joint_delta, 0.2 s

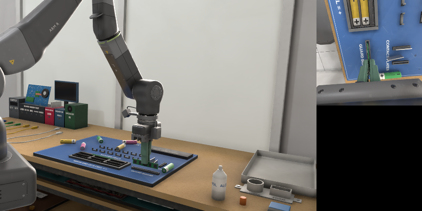R joints -7 54 91 0 35 -107, 548 -9 52, 0 0 -100, 92 40 0, 3. Torso joints 529. Base. Camera -28 -804 368, 61 78 -14, 79 -61 5

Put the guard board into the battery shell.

R475472513500515525497 B500500500
